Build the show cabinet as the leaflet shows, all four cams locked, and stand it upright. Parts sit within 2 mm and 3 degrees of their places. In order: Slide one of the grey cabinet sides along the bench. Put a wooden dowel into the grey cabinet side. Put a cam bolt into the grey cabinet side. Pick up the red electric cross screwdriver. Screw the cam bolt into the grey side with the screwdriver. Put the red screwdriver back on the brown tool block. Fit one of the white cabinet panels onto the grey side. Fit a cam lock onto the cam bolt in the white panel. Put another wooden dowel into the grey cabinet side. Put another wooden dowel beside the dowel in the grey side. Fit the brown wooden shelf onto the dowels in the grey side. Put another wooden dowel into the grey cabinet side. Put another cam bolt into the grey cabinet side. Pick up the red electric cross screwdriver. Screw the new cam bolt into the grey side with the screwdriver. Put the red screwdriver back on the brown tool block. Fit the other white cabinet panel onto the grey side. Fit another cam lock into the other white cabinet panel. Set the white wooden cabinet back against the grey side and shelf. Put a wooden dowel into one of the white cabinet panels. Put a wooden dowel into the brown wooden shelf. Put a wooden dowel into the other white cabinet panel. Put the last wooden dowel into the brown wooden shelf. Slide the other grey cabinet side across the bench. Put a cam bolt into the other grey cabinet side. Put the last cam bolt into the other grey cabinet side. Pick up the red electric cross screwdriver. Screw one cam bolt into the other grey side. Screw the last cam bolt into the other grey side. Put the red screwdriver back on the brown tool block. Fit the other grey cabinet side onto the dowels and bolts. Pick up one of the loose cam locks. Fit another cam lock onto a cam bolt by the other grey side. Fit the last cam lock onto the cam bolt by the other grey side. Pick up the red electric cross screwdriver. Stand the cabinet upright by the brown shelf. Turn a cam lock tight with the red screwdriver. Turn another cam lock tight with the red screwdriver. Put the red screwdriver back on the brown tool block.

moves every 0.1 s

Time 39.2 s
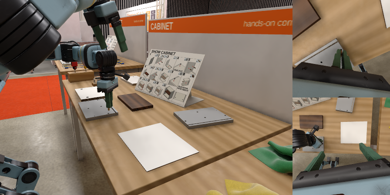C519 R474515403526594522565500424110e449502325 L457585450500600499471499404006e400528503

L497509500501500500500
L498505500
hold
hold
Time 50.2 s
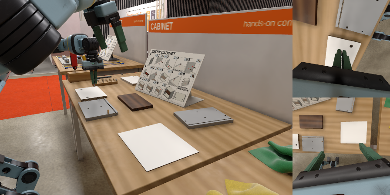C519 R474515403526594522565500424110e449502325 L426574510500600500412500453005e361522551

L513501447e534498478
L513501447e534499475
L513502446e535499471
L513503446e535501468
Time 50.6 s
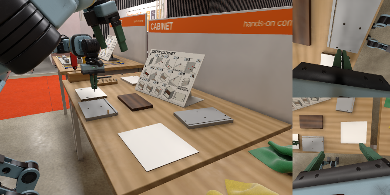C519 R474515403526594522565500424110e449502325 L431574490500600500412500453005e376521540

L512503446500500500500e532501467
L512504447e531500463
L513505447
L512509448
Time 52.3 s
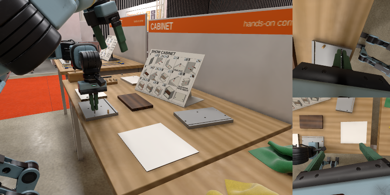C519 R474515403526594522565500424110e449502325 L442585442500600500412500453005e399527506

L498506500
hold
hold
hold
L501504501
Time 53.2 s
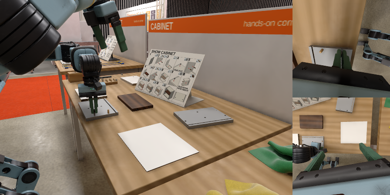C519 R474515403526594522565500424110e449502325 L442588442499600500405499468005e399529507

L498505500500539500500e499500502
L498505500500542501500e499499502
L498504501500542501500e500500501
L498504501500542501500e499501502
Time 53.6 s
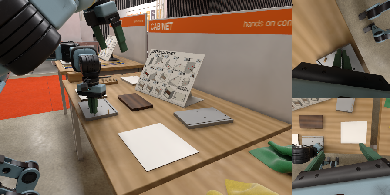C519 R474515403526594522565500424110e449503325 L441588442499600500403499526005e399528507

L498504501500540500500e499501502
L499504501500526500500
hold
hold
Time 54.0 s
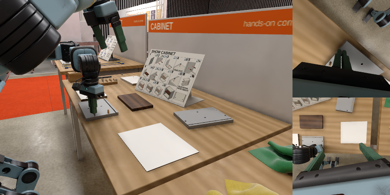C519 R474515403526594522565500424110e449502325 L441588442500600500420500560005e399528507

hold
L500502500
L500501500
L500500500
hold
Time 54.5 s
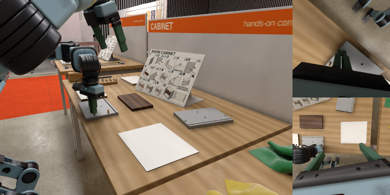C519 R474515403526594522565500424110e449502325 L441589442499600500420499560005e399528507

hold
L500500500500500500517
hold
hold
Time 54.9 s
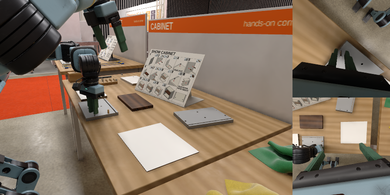C519 R474515403526594522565500424110e449502325 L441589442499600500420499560022e399528507

hold
L499495500
L499486500
L500478500
L500476500
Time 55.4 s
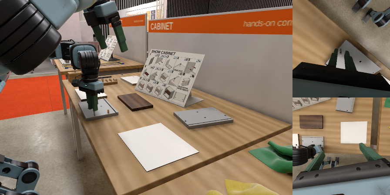C519 R474515403526594522565500424110e449502325 L440583442500600500420500560022e399525508

L500482500
L500492500
hold
hold
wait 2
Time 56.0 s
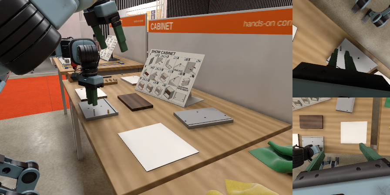C519 R474515403526594522565500424110e449502325 L440579442499600500420499560022e399523508

L498497506499496499500
L496493513498489499500
L492487525497480498500e486491530
L489482535496472496500
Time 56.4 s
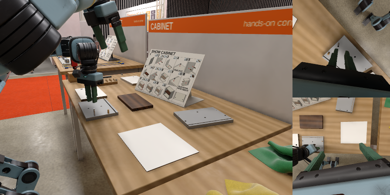C519 R474515403526594522565500424110e449502325 L439577446501600498414501550022e396522514

L487479542496467496500
L487479544496466496500
L487478544495466496500
L487478544495465496500e465489538
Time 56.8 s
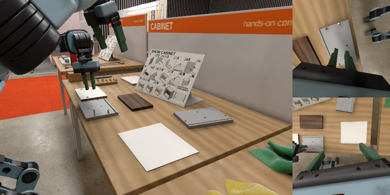C519 R474515403526594522565500424110e449502325 L433566466510599494401510498022e383518533

L487478544495465496500
L487478544496466496500
L486478545496466497500
L486478545495465496500
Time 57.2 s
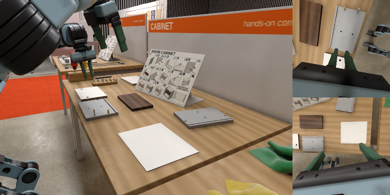C519 R474515403526594522565500424110e449503325 L427557486520598495416514448022e366514547

L486479545495465496500e460490521
L487478545495466496500
L487478545496466496500
L486478546496465496500
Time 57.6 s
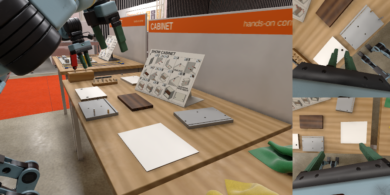C519 R474515403526594522565500424110e449503325 L421547505527596501454514412022e349511555

L486478546495465496500
L486479546495466496500
L486478546496466496500e469494506
L486478546496465496500
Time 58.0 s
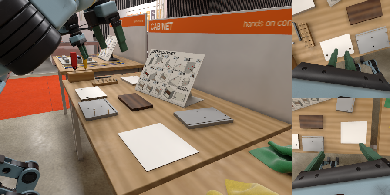C519 R474515403526594522565500424110e449502325 L414538525531595509505508400022e335510558

L486479544496466496500
L486481541496469496500
L489485531497477497500
L493491520498485499500
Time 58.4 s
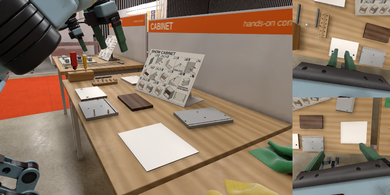C519 R474515403526594522565500424110e449502325 L409530541530594517545501411022e326509559

L498496509499493500500
hold
L500500500
hold
hold
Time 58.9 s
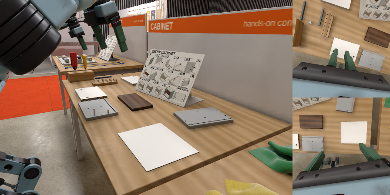C519 R474515403526594522565500424110e449502325 L408529544529594518553500415022e326509559

B500502500
B499505500
B498509500
B498513500
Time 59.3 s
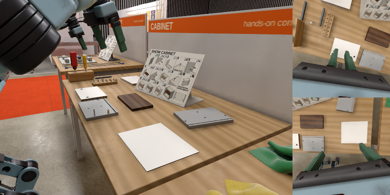C519 R473515404526594522565500424110e448502327 L407529545529594518553500415022e324509561

B498517500
B497520500
B496523500
B496526500
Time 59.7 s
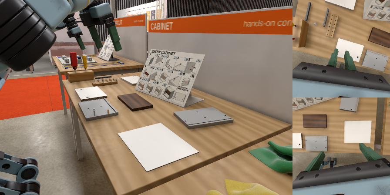C519 R468515411526594522565500424110e443502333 L402529552529594518553500415022e319509567

B496529500
B495531500
B495534500
B495536500
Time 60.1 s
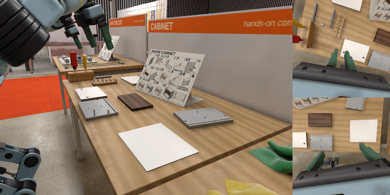C519 R459515422526594522565500424110e435502344 L393529563529594518553500415022e311509578

B495537500
B494538500
B494538500
B494539500
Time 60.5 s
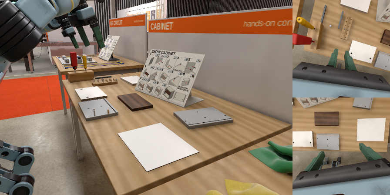C519 R450515436526594522565500424110e425502357 L383529577529594518553500415022e301509591

B494539500
B494539500
B494537500
B495536500
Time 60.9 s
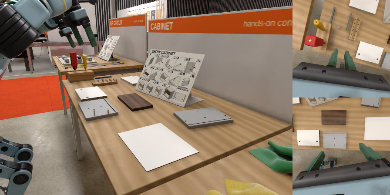C519 R440515448526594522565500424110e415502371 L374529589529594518553500415022e291509605

B495535500
B495533500
B495531500
B496529500
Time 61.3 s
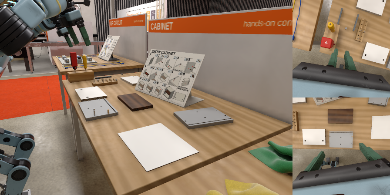C519 R430515461526594522565500424110e406502383 L364529602529594518553500415022e282509616

B496526500
B496522500
B497519500
B498516500
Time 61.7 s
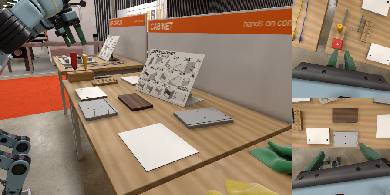C519 R424515469526594522565500424110e400502391 L358529610529594518553500415022e276509625

B498512500
B499509500
hold
hold
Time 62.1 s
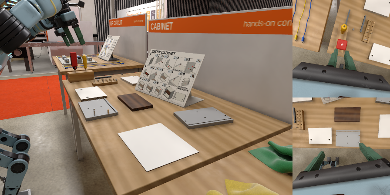C519 R422515472526594522565500424110e398502394 L356529613529594518553500415022e274509628

hold
hold
hold
hold
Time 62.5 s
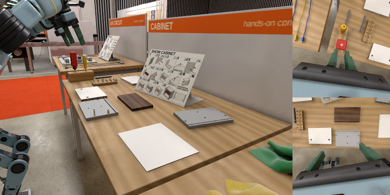C519 R422515472526594522565500424110e398502394 L356529613529594518553500415022e274509628

hold
hold
L500508500500500500540
L501517500500500500540
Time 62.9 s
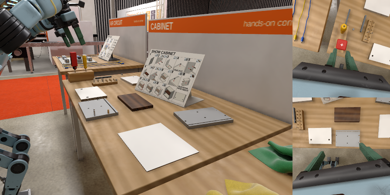C519 R422515472526594522565500424110e398502394 L356531613529594518553500415034e274509628

L501521500500500500539
L501520500
L500512500
L500504500
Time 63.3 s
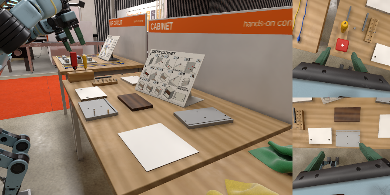C519 R422515472526594522565500424110e398502394 L357538613529594518553500415066e273513629

hold
hold
hold
L502506501
L504513503499501500500
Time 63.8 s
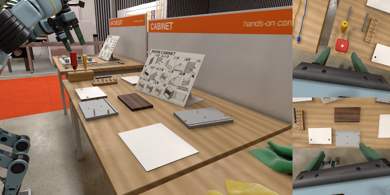C519 R422515472526594522565500424110e398502394 L357538613529594518553500415066e273513629

L507522505
L510529506
L511534506
L511534506e504509500
